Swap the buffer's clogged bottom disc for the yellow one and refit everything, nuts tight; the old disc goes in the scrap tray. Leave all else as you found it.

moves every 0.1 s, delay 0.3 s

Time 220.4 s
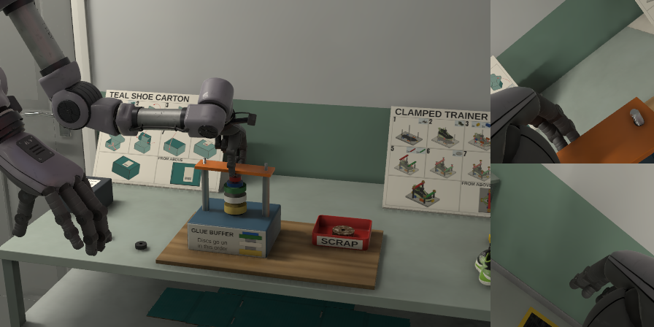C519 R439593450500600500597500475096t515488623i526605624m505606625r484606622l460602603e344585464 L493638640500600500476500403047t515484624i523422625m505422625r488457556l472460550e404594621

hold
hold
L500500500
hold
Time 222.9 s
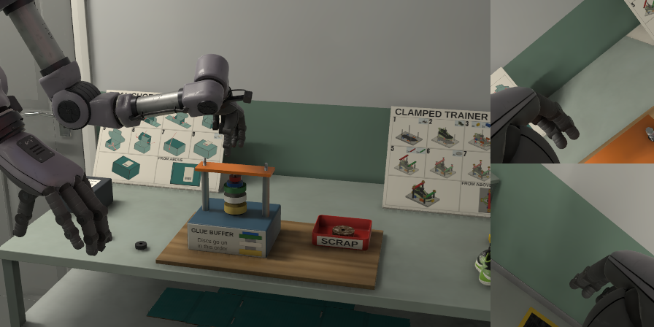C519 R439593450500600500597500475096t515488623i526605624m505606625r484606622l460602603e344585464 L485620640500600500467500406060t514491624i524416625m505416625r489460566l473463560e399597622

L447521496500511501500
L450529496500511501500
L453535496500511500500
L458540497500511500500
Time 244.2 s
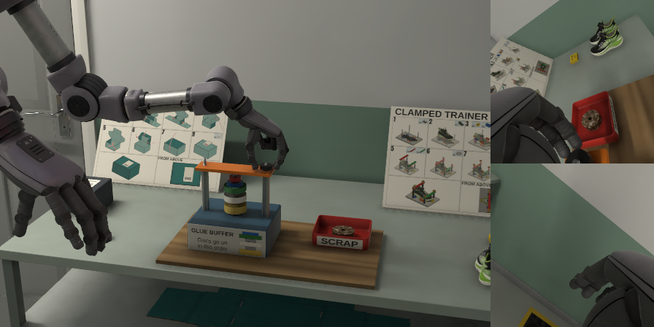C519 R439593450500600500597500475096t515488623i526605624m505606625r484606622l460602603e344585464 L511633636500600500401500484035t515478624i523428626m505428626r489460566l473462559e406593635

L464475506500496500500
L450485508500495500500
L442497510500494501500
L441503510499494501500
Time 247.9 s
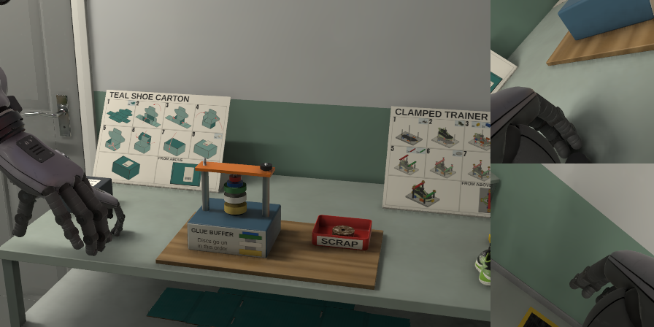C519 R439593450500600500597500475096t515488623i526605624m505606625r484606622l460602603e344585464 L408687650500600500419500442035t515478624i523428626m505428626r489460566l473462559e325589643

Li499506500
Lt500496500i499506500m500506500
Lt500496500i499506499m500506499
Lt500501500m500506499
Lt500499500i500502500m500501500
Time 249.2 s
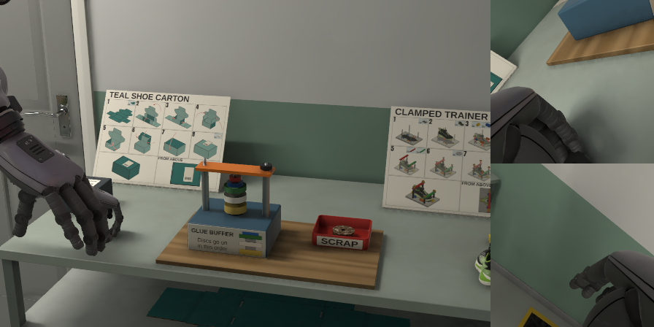C519 R439593450500600500597500475096t515488623i526605624m505606625r484606622l460602603e344585464 L408684650500600500419500442022t515473624i522436625m505437625r489460561l473462556e324588643

L520450498m500507498r500499497l500499498
L526450498
L533452498
L538453497r500499498l500499498
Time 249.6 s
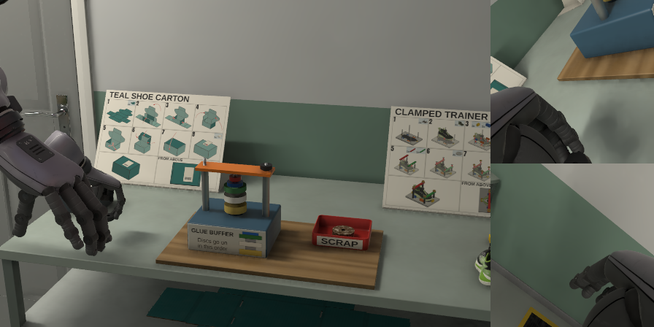C519 R439593450500600500597500475096t515488623i526605624m505606625r484606622l460602603e344585464 L413669650500600500419500442022t515473624i522436626m505437625r489460559l473462554e320585644

L541456496
L542459496
L545460497r500498499l500499499
L546462497
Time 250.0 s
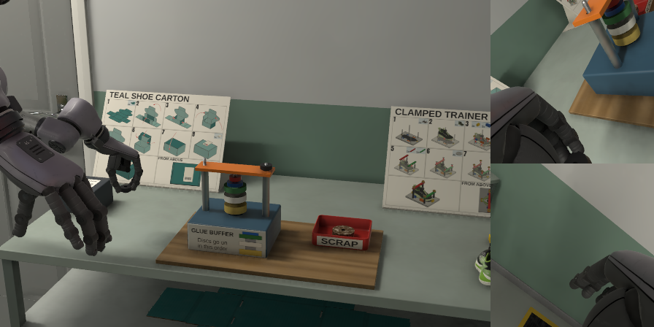C519 R439593450500600500597500475096t515488623i526605624m505606625r484606622l460602603e344585464 L427650649500600500419500442022t515473624i522436626m505437625r488458556l472461551e327589647

L549464496
L549468496
L551470496
L552474496
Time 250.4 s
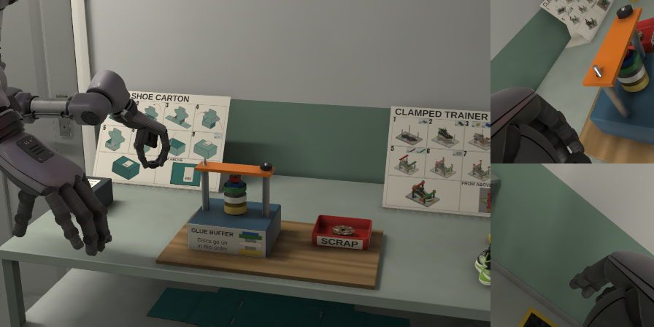C519 R439593450500600500597500475096t515488623i526605624m505606625r484606622l460602603e344585464 L449632647500600500419500442022t515473624i522436626m505437625r488457555l472460550e346596648

L548484496
L540496497
L524508498
L510516499
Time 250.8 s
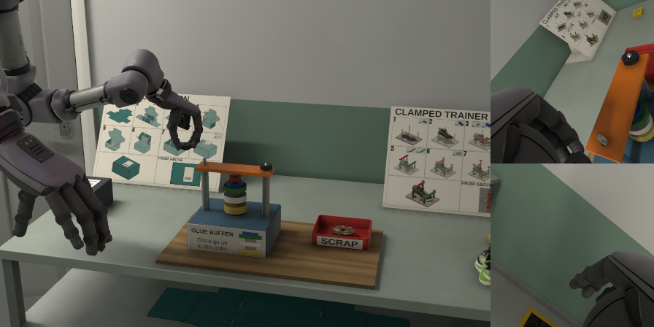C519 R439593450500600500597500475096t515488623i526605624m505606625r484606622l460602603e344585464 L469624646500600500419500442022t515473624i522436626m505437625r488457555l472460550e370600645

L502514500
hold
hold
hold
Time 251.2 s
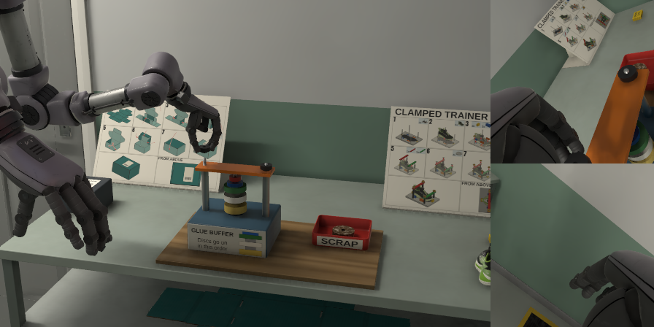C519 R439593450500600500597500475096t515488623i526605624m505606625r484606622l460602603e344585464 L474628646500600500419500442022t515473624i522436626m505437625r488457555l472460550e375600643

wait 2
L500501499
L499503499
L499504499
L499504500
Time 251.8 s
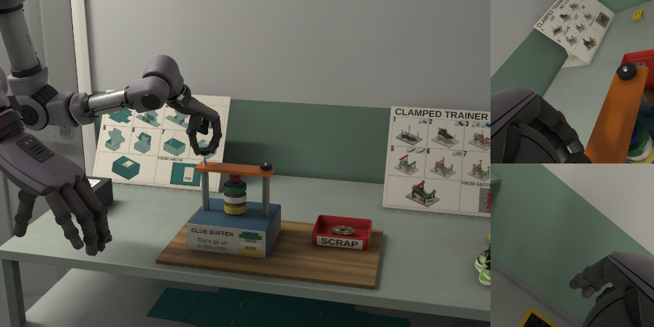C519 R439593450500600500597500475096t515488623i526605624m505606625r484606622l460602603e344585464 L474628646500600500419500442022t515473624i522436626m505437625r488457555l472460550e375600643

L500503500
L500503500
L501503500
L501503500
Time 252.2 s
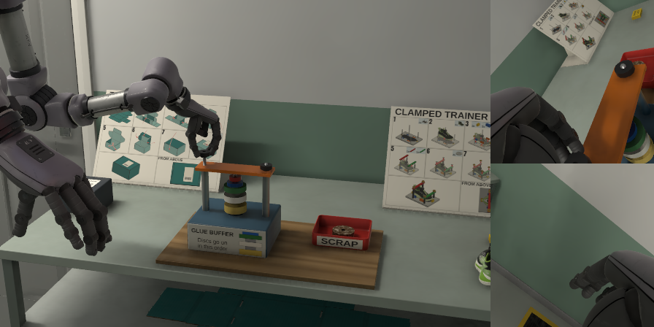C519 R439593450500600500597500475096t515488623i526605624m505606625r484606622l460602603e344585464 L473630645500600500419500442022t515473624i522436626m505437625r488457555l472460550e374601642

L500504500
L499505500
L500506500
L500506500
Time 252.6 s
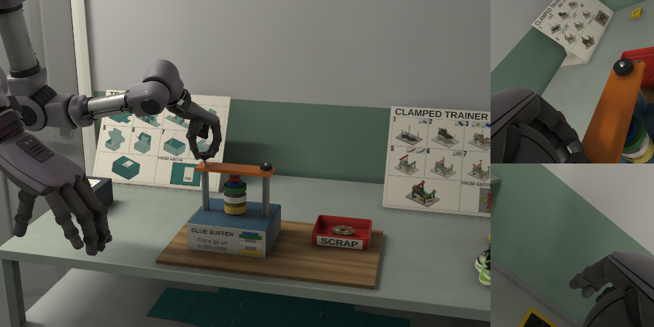C519 R439593450500600500597500475096t515488623i526605624m505606625r484606622l460602603e344585464 L474631645500600500419500442022t515473624i522436626m505437625r488457555l472460550e374601642

L500505500
L500505500
L500504500
hold
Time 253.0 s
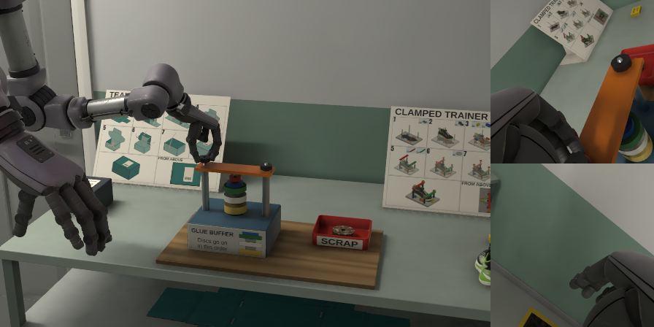C519 R439593450500600500597500475096t515488623i526605624m505606625r484606622l460602603e344585464 L474633645500600500419500442022t515473624i522436626m505437625r488457555l472460550e373601641

L500500500
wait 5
Lt500492499i500505499m500503499
Lt500499500i500501500m500501500
Lt500501500i500499500m500499500
L499501499
Lt500500499i500499500m500499500
Lt500501500i500499500m500499500
L500500500t500505500i500496500m500495500
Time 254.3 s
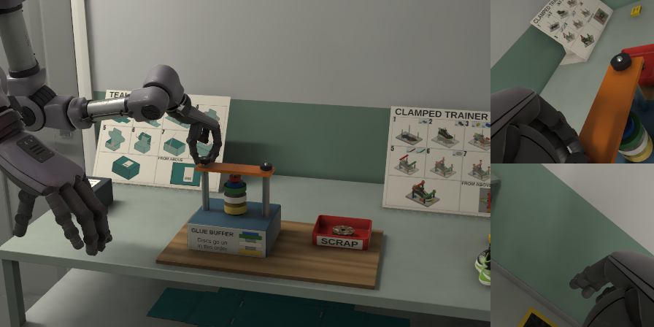C519 R439593450500600500597500475096t515488623i526605624m505606625r484606622l460602603e344585464 L474634645500600500419500442025t515476624i522435626m505436625r488457555l472460550e373601641

Lt500504500i500495499
Lt500502500i500496500
Li500496500m500497500r500502504l500502504
L499499492t500498500i500498500r500501505l501503505
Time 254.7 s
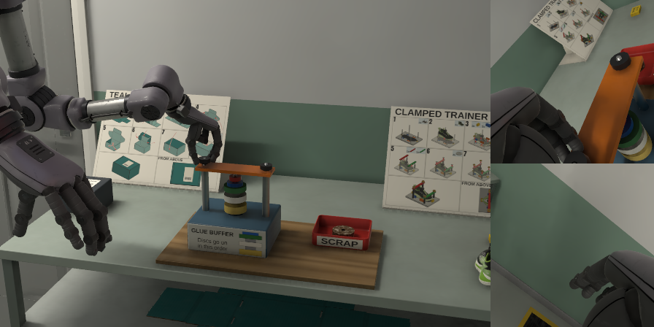C519 R439593450500600500597500475096t515488623i526605624m505606625r484606622l460602603e344585464 L474634645500600500419500442032t515479624i522432626m505432625r488457555l472460550e373601641

L498499477r500503507l501502506
L506499479r500502507l500501505
L523500499m500504499r500501505
L519500526m500506499r500500503
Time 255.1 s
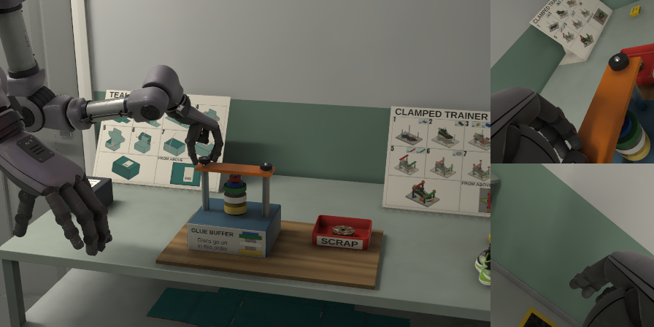C519 R439593450500600500597500475096t515488623i526605624m505606625r484606622l460602603e344585464 L474633640500600500419500442037t515478624i523428625m505423627r489459561l473462556e373602637

L497499543m500502500l500500501
L471501531l500500501
L459502507t494496500m500499500
L473501482t492489500
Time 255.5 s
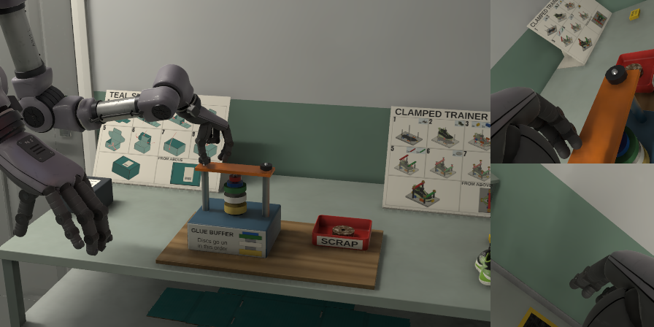C519 R439593449500600500597500475096t515488623i526605624m505606625r484606622l460602603e344585464 L479633647501600499419500442038t524482624i523428625m505430625r489460565l473462558e378600644

L504501459t497497500
L528500467t498499500i500502500
L538501491499501501500i499512499
L523501520m500508498
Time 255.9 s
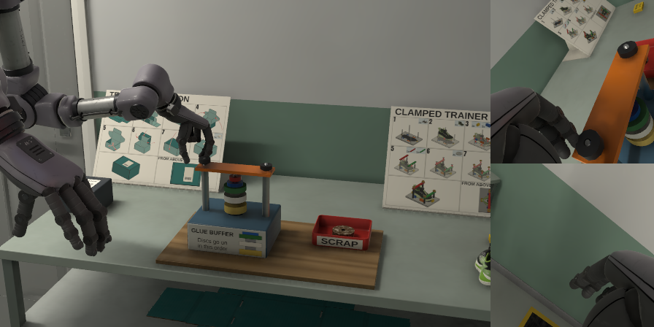C519 R439594450500600500597500476096t515488623i526605624m505606625r484606622l460602603e345585464 L469634644500600501419501441039t515477625i524418626m505428626r489460565l473462559e369601639

L496499543i500501500m500502500r500500501
L471500531
L459501507t494494499
L476500480t493490499
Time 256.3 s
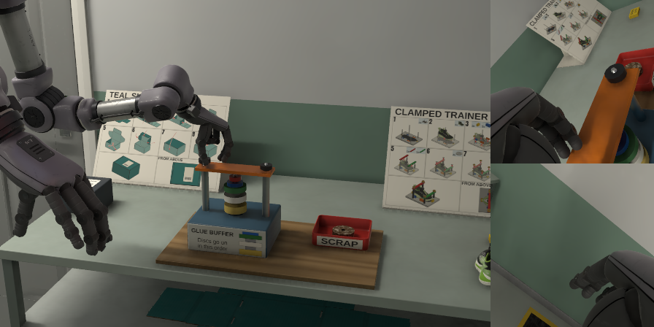C519 R439593449500600500597500475096t515488623i526605624m505606625r484606622l460602603e344585464 L477634649500600499419499442043t525488625i523429625m505429625r489460566l473462559e378600644

L505501458t498497500
L529500467t498500500
L538501490i499512498
L523502520i500504499m500508498
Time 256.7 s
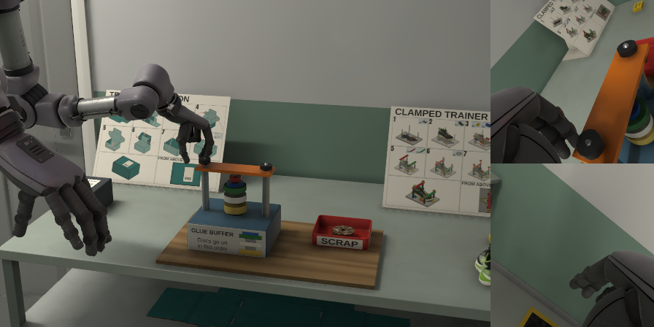C519 R439594451500600500597500476096t515488623i526605624m505606625r484606622l460602603e345585464 L469634644500600501419500441038t515476624i524418626m505428626r489460566l473462559e370601639

L496500543m500502499
L472500532
L459501508t494494499i500499500m500499500
L475500480t493489498
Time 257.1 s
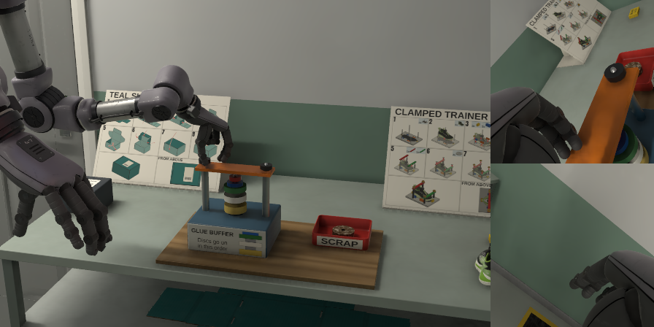C519 R439593449500600500597500475096t515488623i526605624m505606625r484606622l460602603e344585464 L477634649500600499419499442043t524488625i523430625m505430625r489460566l473462559e378600644

L504501457t498497499
L529500467t499499500i500502500
L539501490t501501501i499513499
L524501520m500508499
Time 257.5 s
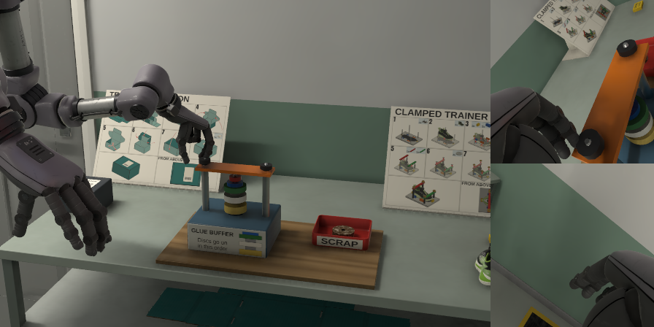C519 R439594450500600500597500476096t515488623i526605624m505606625r484606622l460602603e344585464 L469634645500600501419500441038t514476624i524418626m505429625r489460566l473462559e369601639

L497499543i500501500
L472500532m500501500
L459501507t490494499
L476500480t492489498m500499500
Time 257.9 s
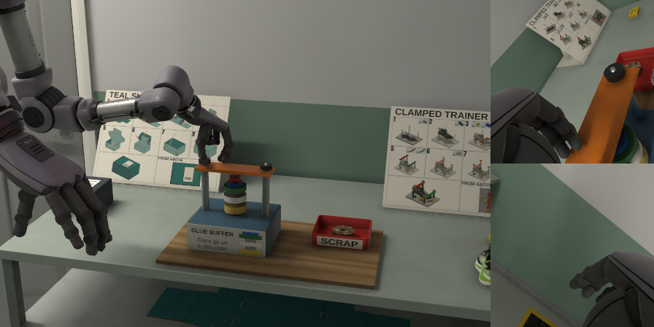C519 R439593449500600500597500475096t515488623i526605624m505606625r484606622l460602603e344585464 L478634647500600499419499442038t524483625i523430625m505429625r489460566l473462559e378600644

L504501457t498497499
L529500467t500499500
L538501490t502501501i499512499
L523502520m500508498
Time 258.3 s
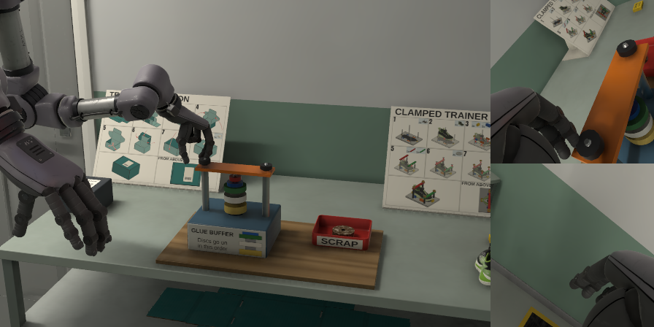C519 R439594451500600500597500476096t515488623i526605624m505606625r484606622l460602603e344585464 L471634643500600501419501441040t514476624i523421626m505422627r489460566l473462559e370601639

L496500543i500501500m500502499
L472500531i500499500
L460501507t490494498
L476500480t492490498
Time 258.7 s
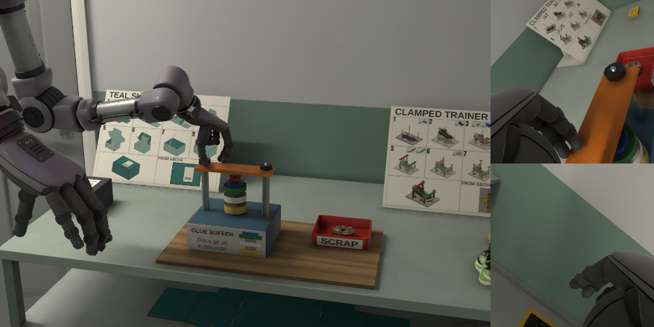C519 R439593449500600500597500475096t515488623i526605624m505606625r484606622l460602603e344585464 L476634649500600499419499442043t524488626i523430625m505429625r489460566l473462559e378600644

L504501458t498497499
L528500467t500500501
L538501490i499513499m500501500
L524501519t501501500i500505499m500508499
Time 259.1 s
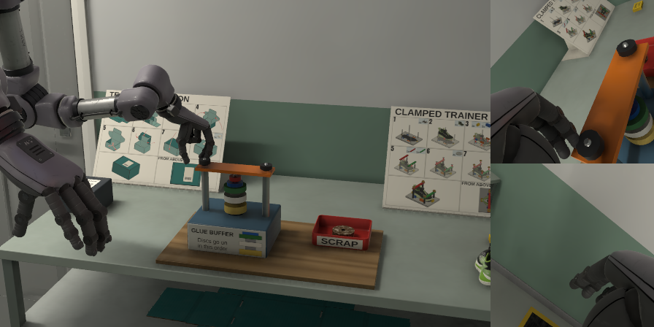C519 R439594451500600500597500476096t515488623i526605624m505606625r484606622l460602603e344585464 L471634643500600501419501441040t513476624i523421626m505422626r489460566l473462559e370601639

L496499542i500501500m500502500
L472500532
L460501508t494494499
L476499480t493490499
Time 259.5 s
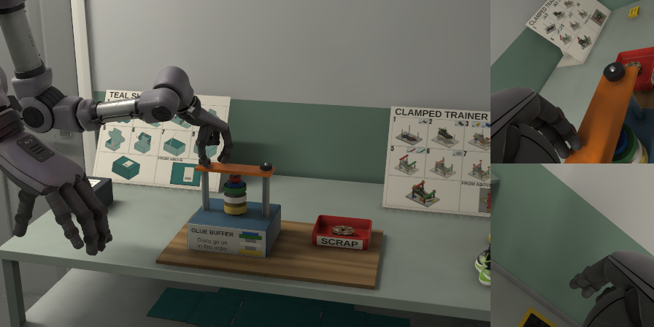C519 R439593449500600500597500475096t515488623i526605624m505606625r484606622l460602603e344585464 L478634647500600499419499442038t524483625i523430625m505430625r489460566l473462559e378600643

L504500457t498497500
L528500467t499499500
L539501490t501501500i499513499
L526501516
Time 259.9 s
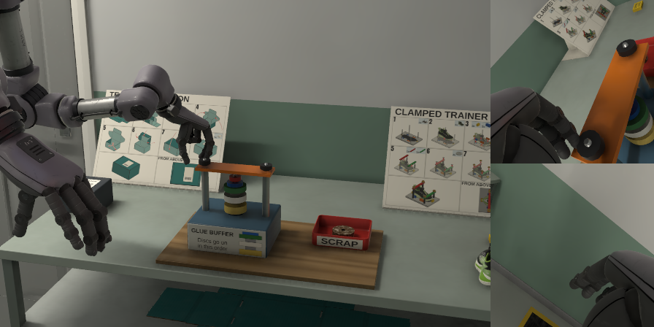C519 R439594450500600500597500476096t515488623i526605624m505606625r484606622l460602603e345585464 L469634645500600501419500441038t514476624i524418626m505429625r489460566l473462559e369601639

L497499542i500501500
L472500533i500499500
L459501508t493496500
L473501483t489491499
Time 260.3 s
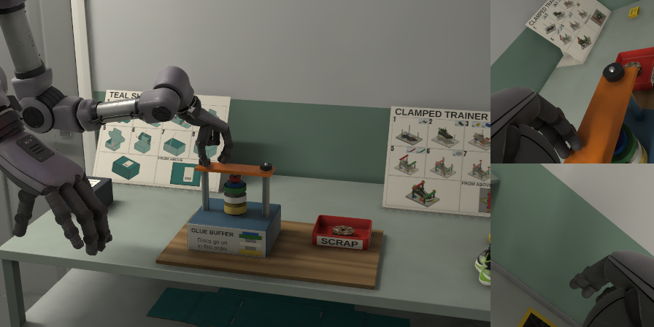C519 R439593449500600500597500475096t515488623i526605624m505606625r484606622l460602603e344585464 L477634648500600499419499442040t528485625i523430625m505429625r489460566l473462559e378600643

L503500459t496496500
L529500467t498499500
L543499485i499511499
L525501507
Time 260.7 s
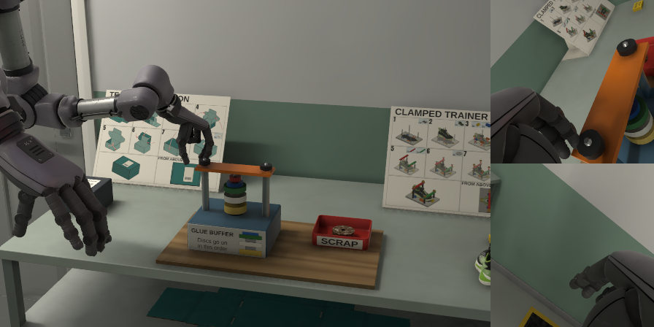C519 R438594451500600500597500476096t515488623i526605624m505606625r484606622l460602603e345585464 L468635646499600502420500440038t516477624i524419626m505429625r489460566l473462559e369601640

L494501518i500501500
L478502511
hold
hold
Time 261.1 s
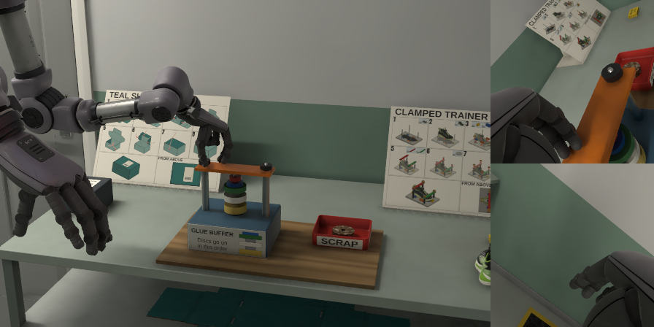C519 R439593450500600500597500475096t515488623i526605624m505606625r484606622l460602603e344585464 L477634644500600500419500442033t516477625i523430625m505429625r489460566l473462559e377601639

L501499500
hold
Lt500496500i500504500m500503500
Lt500495500i500505500m500505500
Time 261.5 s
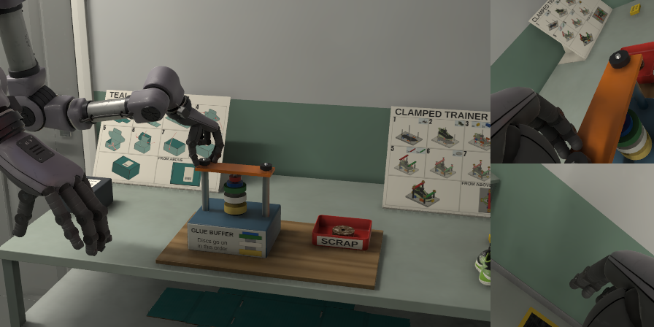C519 R439593450500600500597500475096t515488623i526605624m505606625r484606622l460602603e344585464 L474635645500600500419500442033t515477625i523429625m505429625r489460566l473462559e373601641

Lt500495500i499505500m500505500
Lt500495500i499505500m500505500
Lt500500499i500501500m500505500
Lt500498499i500502499m500501499
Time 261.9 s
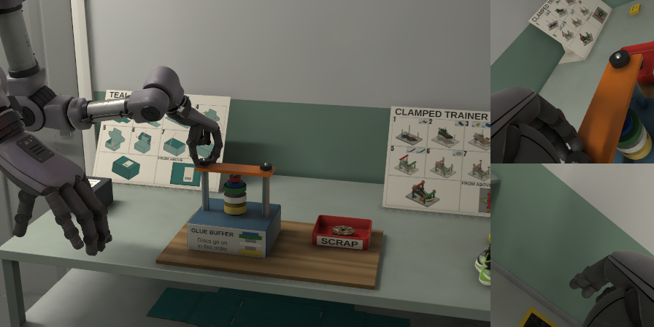C519 R439593450500600500597500475096t515488623i526605624m505606625r484606622l460602603e344585464 L473635645500600500419500442026t515474625i522433626m505433625r489460566l473462559e373601641

Lt502481495i499509497m500507497r500500498l500500499
Lt504466487i499517494m500514493r500500497l500500497
hold
Li499517495m500515494r500500497
L501500501500504500500r500500497l500500498
L501500501500512500500i499517494l500500498
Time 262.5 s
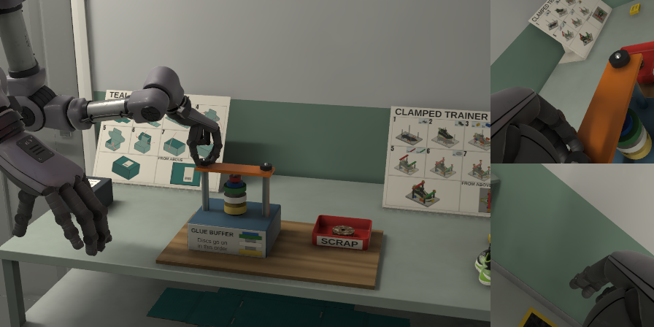C519 R439593450500600500597500475096t515488623i526605624m505606625r484606622l460602603e344585464 L473635645500600500419500442021t515471624i522435625m505436625r489460564l473462557e373601641

L500500501500518500500t504467486i499518494m500515493r500500497l500500498
L500500501500521499500t504463483i498519493m500517492l500499498
L501500500499522499500t503460480i498522492m500518491r500499497l500499498
L501500500499521500500t501458479i498522491m500519491r500499497l500499498
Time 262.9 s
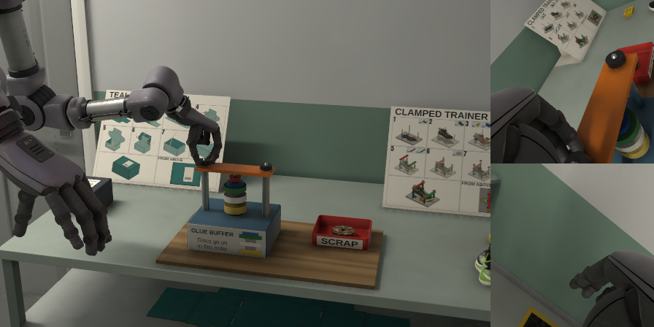C519 R439593450500600500597500475096t515488623i526605624m505606625r484606622l460602603e344585464 L473635645499600500413500451020t516471624i522435625m505436625r489460561l473462555e372600646

L501500500500521500500t500459479m500518491l500499498
L501500500500521500500t498459479r500499498
L501500500500519500500
L500500500500492500500
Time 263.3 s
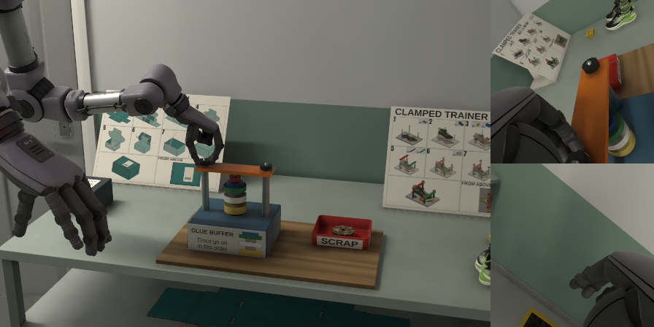C519 R439593450500600500597500475096t515488623i526605624m505606625r484606622l460602603e344585464 L473635646500600500403500478018t521470624i522436625m505438624r488459557l473461552e370597656

Lt495460480r500499500l500499499
hold
hold
hold
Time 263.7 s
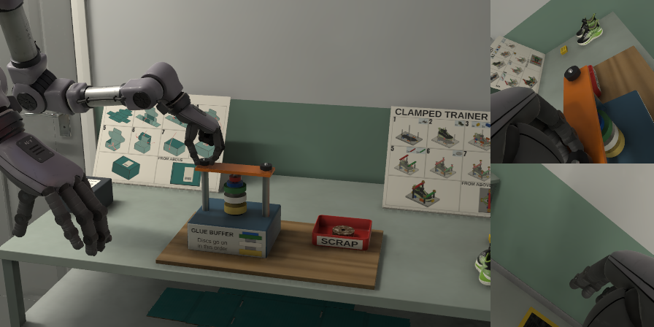C519 R439593450500600500597500475096t515488623i526605624m505606625r484606622l460602603e344585464 L473635645500600500402500482018t520470624i522436625m505437624r488458556l472461551e370597656

L500500501500500500500
Lt497460480
hold
hold
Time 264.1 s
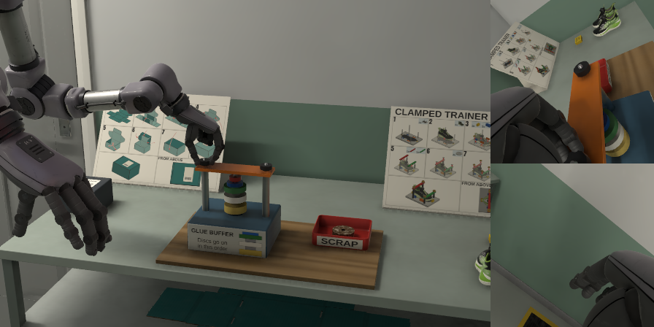C519 R439593450500600500597500475096t515488623i526605624m505606625r484606622l460602603e344585464 L473635645500600500402500480019t519470624i522436625m505437624r488457556l472460551e370597655

Lt497474490i499513495m500512495
L500500501t499495499i500502499m500502499
Lt500501500i500499500m500499500
hold
Lt499500500
Lt499500500i500499500m500499500
Lt499503500i500496500m500496500
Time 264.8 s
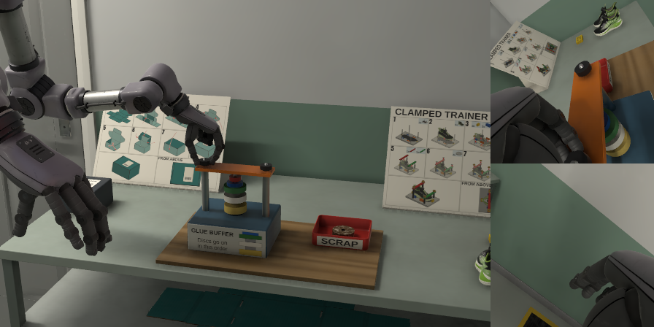C519 R439593450500600500597500475096t515488623i526605624m505606625r484606622l460602603e344585464 L473635645500600500402500480022t519472624i522434625m505435625r488457556l472460551e370597655

Lt497508499i501492500m500491500r500502504l500501503
Lt496512499i501489500m500489500r500503506l501502505
Lt497512500i501489500m500488500r500503507l501502506
Lt498507500i501494500m500493500r500501506l500502505
Ll500501504
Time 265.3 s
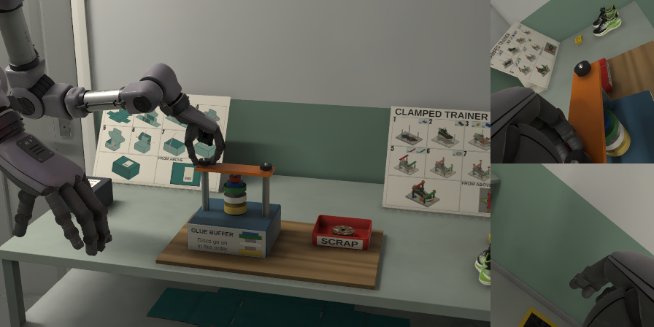C519 R439593450500600500597500475096t515488623i526605624m505606625r484606622l460602603e344585464 L473635645500600500402500481033t517477624i523428625m505429625r488458558l472460552e369597656

hold
Lm500501500r500500501
L500497500r500500501
L500490500500501500500
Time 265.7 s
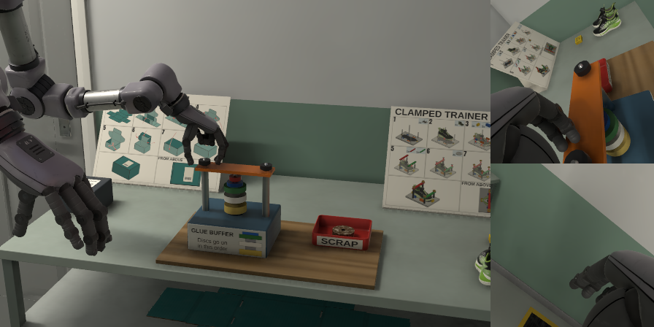C519 R439593450500600500597500475096t515488623i526605624m505606625r484606622l460602603e344585464 L473635645500600500402500481051t515486624i523420625m505420625r489460565l473463559e369597656

L501482502
L501476506
L502473512
L503470522
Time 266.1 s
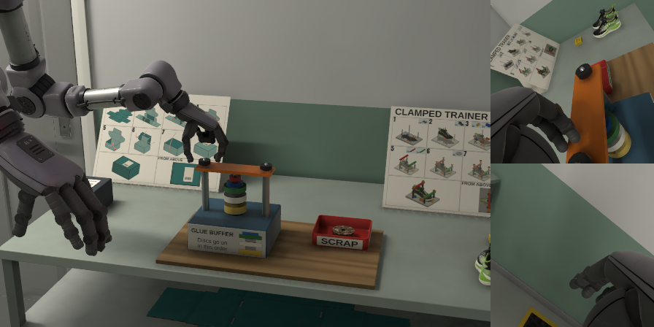C519 R439593450500600500597500475096t515488623i526605624m505606625r484606622l460602603e344585464 L473631646500600500402500482051t515486624i523420625m505421625r489460566l473463559e370596658

L505468531
L506469536
L505473533
L504479527
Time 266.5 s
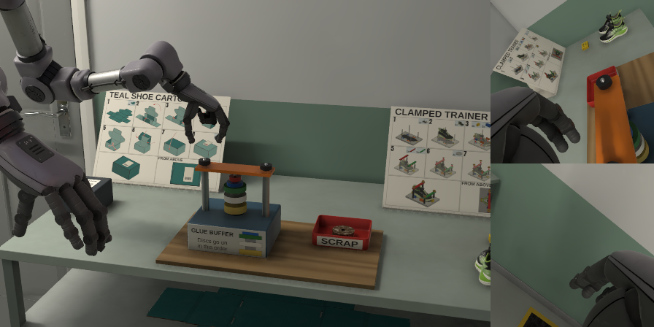C519 R439593450500600500597500475096t515488623i526605624m505606625r484606622l460602603e344585464 L475617656500600500402500482051t515486624i523420625m505421625r489460566l473463559e374586675

L503485518
L502493509
L500498502
hold
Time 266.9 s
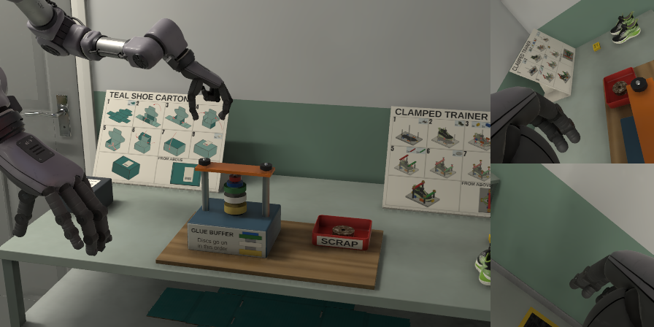C519 R439593450500600500597500475096t515488623i526605624m505606625r484606622l460602603e344585464 L476610665500600500402500482051t515486624i523420625m505421625r489460566l473463559e378560698

hold
hold
hold
hold
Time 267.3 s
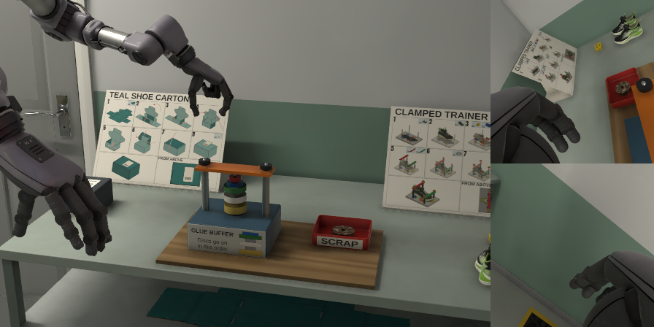C519 R439593450500600500597500475096t515488623i526605624m505606625r484606622l460602603e344585464 L476610666500600500402500482051t515486624i523420625m505421625r489460566l473463559e379557700

hold
hold
hold
hold
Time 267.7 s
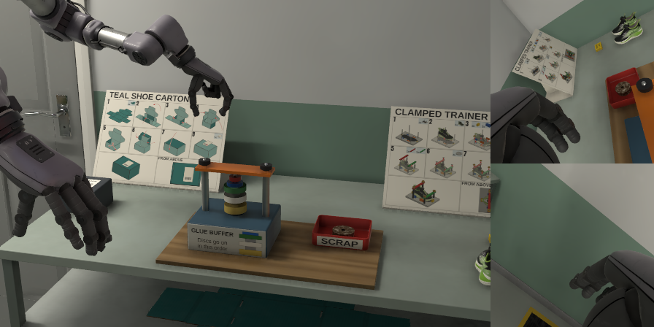C519 R439593450500600500597500475096t515488623i526605624m505606625r484606622l460602603e344585464 L476610666500600500402500482051t515486624i523420625m505421625r489460566l473463559e379557700

hold
hold
hold
hold
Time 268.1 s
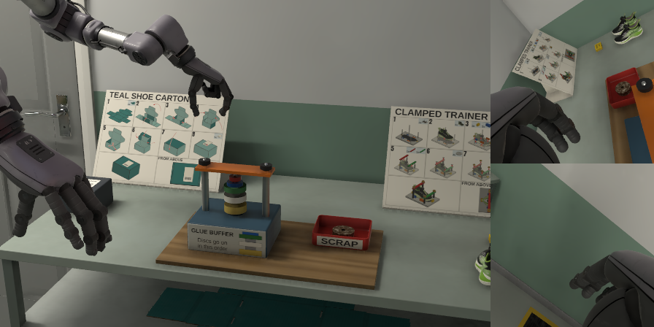C519 R439593450500600500597500475096t515488623i526605624m505606625r484606622l460602603e344585464 L476610666500600500402500482051t515486624i523420625m505421625r489460566l473463559e379557700

done
